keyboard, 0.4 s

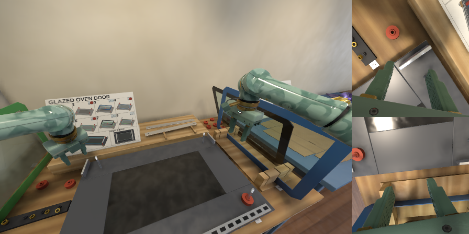R 254 304 385, 0 100 -1, -41 1 91, 50. L -411 384 336, -21 97 12, 49 0 87, 50. Base. Head 0 30. Camera 545, 0 50 87, 100 0 0

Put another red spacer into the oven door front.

B 31 -20 4.4
